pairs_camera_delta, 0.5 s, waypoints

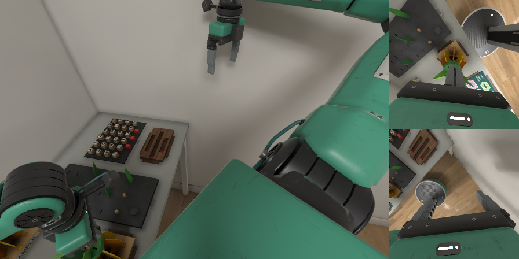R 91 -213 561, 0 71 71, 67 -52 52, 110. L -231 240 407, 1 70 71, 53 60 -60, 2. Base. Camera 653, 0 -70 -71

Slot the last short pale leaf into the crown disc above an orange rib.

R: position x=+0 y=+0 z=+0 rotation rx=-0.1 ry=-0.1 rz=-0.1 grip=+1 | L: position x=+0 y=+8 z=+9 grip=-2 | base forward=+0 left=+0 turn_left=+0.0
